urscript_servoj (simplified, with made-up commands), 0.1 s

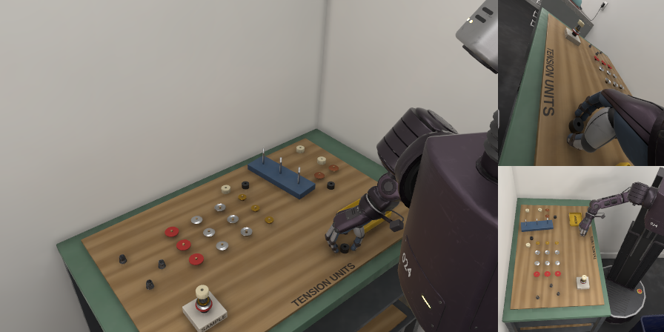R joints -55 0 55 114 73 -53 -55, 67 -392 21, 0 0 -100, 99 -15 0, 30, tips 13 18 104, 20 60 105, 5 61 105, -8 34 55, -18 33 50. Torso joints 801. Base. Camera 377 370 837, -8 -81 -58, -99 12 -2
servoj([-0.9664, -0.0059, 0.9606, 1.9882, 1.2795, -0.9236, -0.9562])
rq_move(160)
set_thumb([0.013, 0.018, 0.104])
set_index([0.020, 0.060, 0.105])
set_middle([0.005, 0.061, 0.105])
set_ring([-0.008, 0.034, 0.055])
set_little([-0.018, 0.033, 0.050])
set_torso([0.801])
set_base([0.000, 0.000, 0.0000])

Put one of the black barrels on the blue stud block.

servoj([-0.9691, -0.0108, 0.9607, 1.9934, 1.2799, -0.9231, -0.9567])
rq_move(172)
set_thumb([0.013, 0.022, 0.104])
set_index([0.020, 0.057, 0.105])
set_middle([0.005, 0.058, 0.105])
set_base([0.000, 0.000, -0.0003])
